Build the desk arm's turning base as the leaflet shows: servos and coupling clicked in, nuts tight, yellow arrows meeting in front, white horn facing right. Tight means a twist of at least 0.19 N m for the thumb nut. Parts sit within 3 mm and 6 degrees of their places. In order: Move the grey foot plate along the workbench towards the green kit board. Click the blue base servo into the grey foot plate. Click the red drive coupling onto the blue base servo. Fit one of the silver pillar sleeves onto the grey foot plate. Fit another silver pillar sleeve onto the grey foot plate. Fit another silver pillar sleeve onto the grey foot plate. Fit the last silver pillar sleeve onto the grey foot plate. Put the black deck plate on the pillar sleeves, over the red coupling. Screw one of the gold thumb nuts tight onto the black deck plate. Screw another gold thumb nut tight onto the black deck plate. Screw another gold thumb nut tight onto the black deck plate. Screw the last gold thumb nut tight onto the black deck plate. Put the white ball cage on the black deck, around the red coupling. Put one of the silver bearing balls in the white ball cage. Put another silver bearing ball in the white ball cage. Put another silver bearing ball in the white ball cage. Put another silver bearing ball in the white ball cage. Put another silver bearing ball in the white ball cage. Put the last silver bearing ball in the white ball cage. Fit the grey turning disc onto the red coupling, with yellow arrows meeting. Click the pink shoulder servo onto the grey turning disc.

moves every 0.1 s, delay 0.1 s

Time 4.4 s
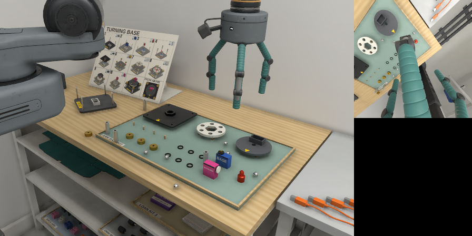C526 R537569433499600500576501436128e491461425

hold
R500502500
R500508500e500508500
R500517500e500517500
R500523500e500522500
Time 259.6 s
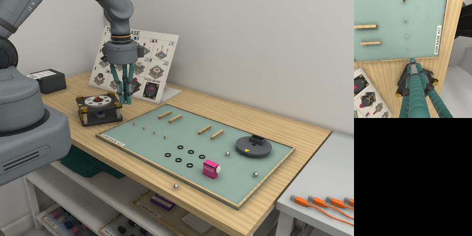C526 R451601507500600500503500400012e419492472

R449494521500493500500
R450496520500493500500
R456503517500492501500
R466511514500492501500
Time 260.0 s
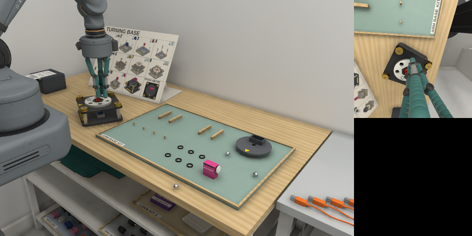C526 R429599516500600499514499401012e407492474

R480514509501494501500
R491513504501496501500
R497508500e499507501
R500503500
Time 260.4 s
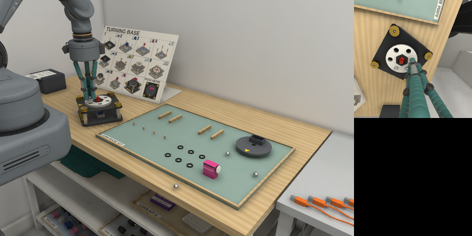C526 R421605519499600499522499402012e405495477

hold
hold
R501503499
R501506499
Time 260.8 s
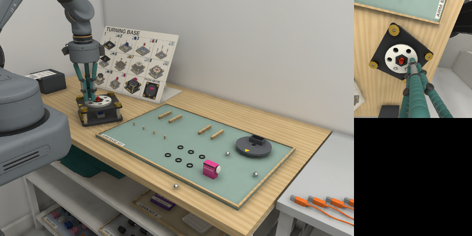C526 R421605519499600500522500402012e405496477

R500508499
R500508500
hold
hold
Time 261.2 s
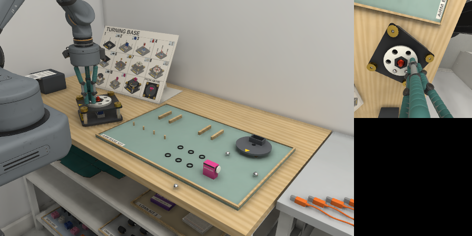C526 R422608519499600500522500402012e405497478

hold
R500500500500500500510
R500500500500500500509
hold
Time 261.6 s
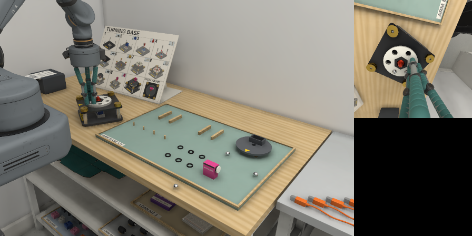C526 R422608519499600500522500402016e405497478

R500501500
hold
hold
R501496500
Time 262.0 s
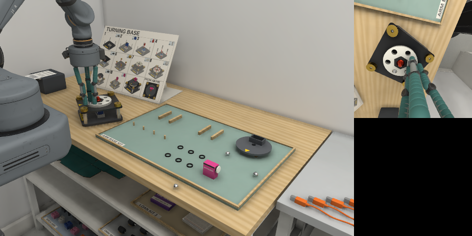C526 R421608519499600500522500402022e405497478

R501486500
R503473498500501499500
R507463491500502499500
R515469480500502500504
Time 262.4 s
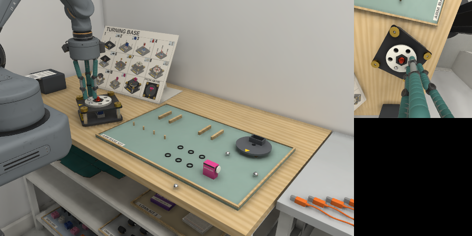C526 R423598517500600500521500402022e404491473

R526486468500502500500
R533501460499502500500
R534507458499502500500
R533509459499502500500
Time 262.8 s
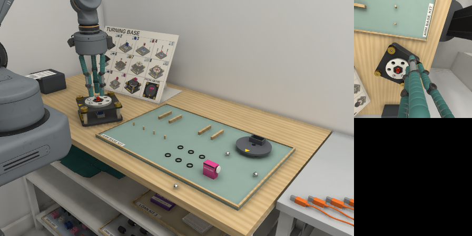C526 R435596502500600501518501402026e409486464

R533510458499502500500
R533510458499502500500
R533510458e520501485
R533510459499502500500e520502485
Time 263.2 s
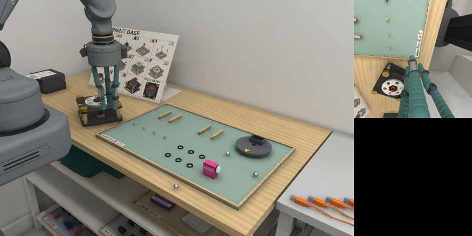C526 R449600484499600501515501401026e418485457

R533510458e523503486
R533510458499502499500e523502486
R534510458499502499500e525503486
R533510459499502500500e527506486
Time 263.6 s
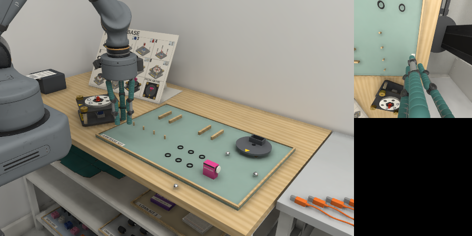C526 R463604466500600501513501401026e429486451

R533510459499502500500
R533510458499502499500
R533510458499502499500
R533510459
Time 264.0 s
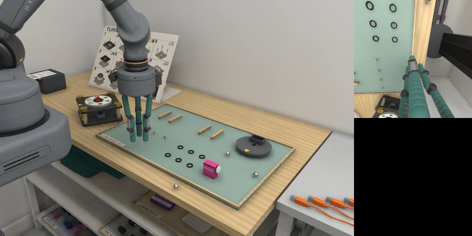C526 R478609448500600500510500400026e441490443

R533510459499502500500
R533510458
R532510459500502499500e524515478
R530510462500502499500e522516479
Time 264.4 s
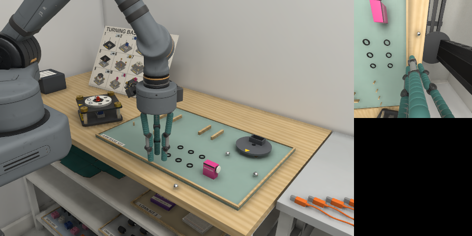C526 R492613431499600501507501400026e454495435

R525509467499502499500e522512484
R519509476499502499500e517510488
R512509486
R506506492
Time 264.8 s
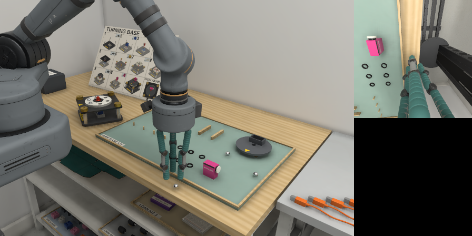C526 R500617420499600500505500400026e462500429

hold
hold
R500500501
hold
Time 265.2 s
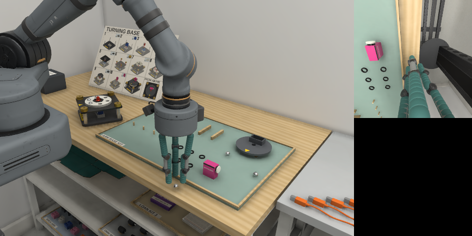C526 R501618419500600500505500400026e463501428

R500504501
R501512501
R501516501
R501515501
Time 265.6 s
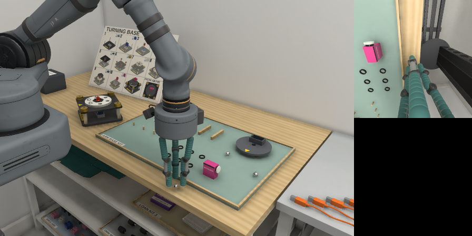C526 R501622419500600500505500400026e465504428

R500509501
R500504500
R500501500
R500500500
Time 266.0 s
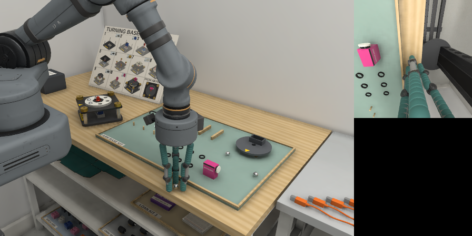C526 R501625419500600500505500400026e466505428

R500500500500500500475
hold
R500500500
hold
hold
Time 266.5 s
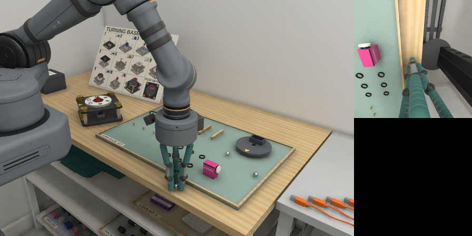C526 R501625419500600500505500400013e466505428

hold
hold
hold
R500494500500501500500
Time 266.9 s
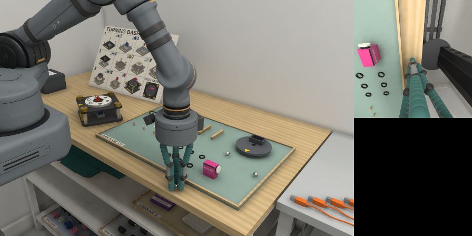C526 R501625419500600500505500400012e466505428

R500483500500502500500
R496473506500504500500
R490467516500505500500
R483470529500505501500
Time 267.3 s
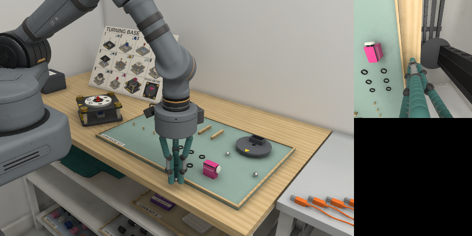C526 R500616421501600500500500400012e460498431

R476480540500505501500
R473490546500505501500
R472494547500505501500
R471495547501506500500
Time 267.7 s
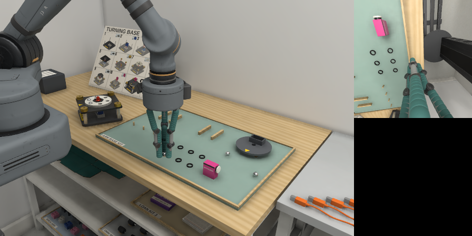C526 R490608438500600499493499400012e449492441

R471495547501506500500
R471494548501505500500e474498520
R472495548501505501500
R472495547501505501500
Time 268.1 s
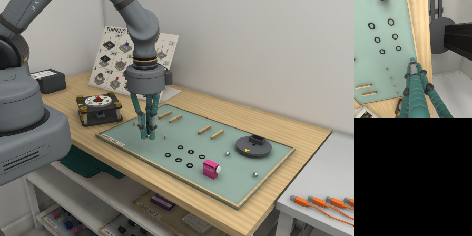C526 R478606459500600499485499401012e438490450

R472495547501505500500
R472495547501505500500
R471495547501505500500
R471494548501505500500
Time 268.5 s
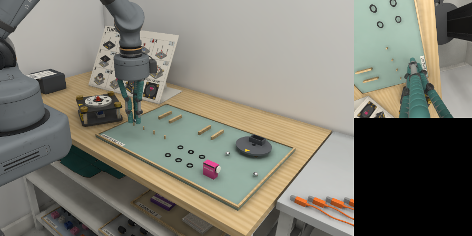C526 R465604479500600499477500403012e429489459

R471495547501506501500
R472495547501506501500
R472495547501505500500
R472495548501505500500
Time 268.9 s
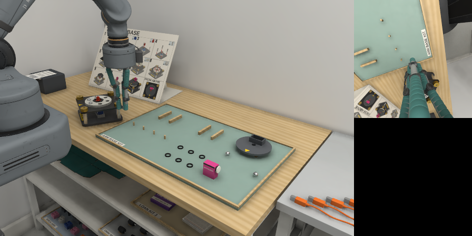C526 R453602499500600499469499405012e421491468

R472495547501505500500
R472496547501505501500e485511520
R472497547501505501500e487515523
R474501543501505500500
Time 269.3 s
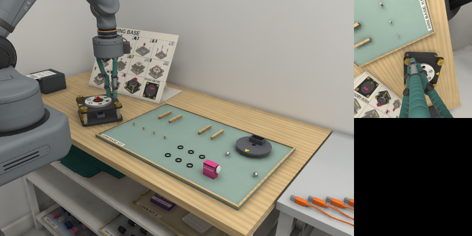C526 R441599519500600499462499408012e415496479

R478508536501505500500
R485514525501505500500
R493515512
R498511504502502501500
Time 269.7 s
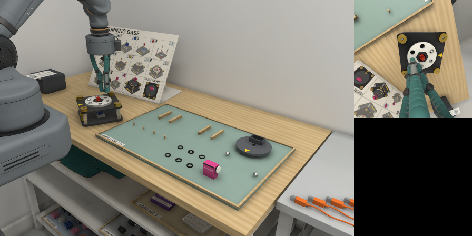C526 R432603533500600498455499411012e413502487

hold
R501501499500500500500
hold
hold
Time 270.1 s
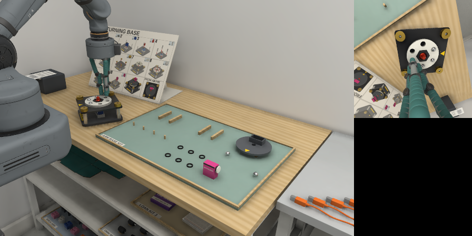C526 R432605533499600500454499411012e413503487

R500503500
R500506501
R500508501
R500507500
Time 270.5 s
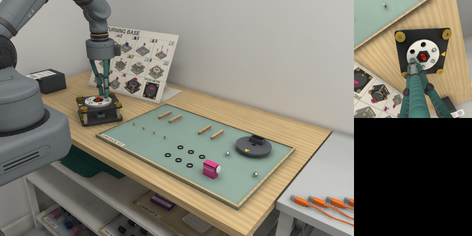C526 R432607533500600499454499411012e413504488

R500505499
hold
hold
R500501500500500500510
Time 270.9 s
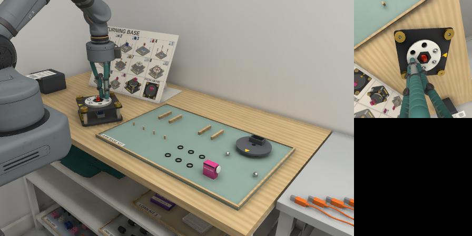C526 R432608533499600500454499411012e413504488

R500501500500500500509
hold
hold
R500496500
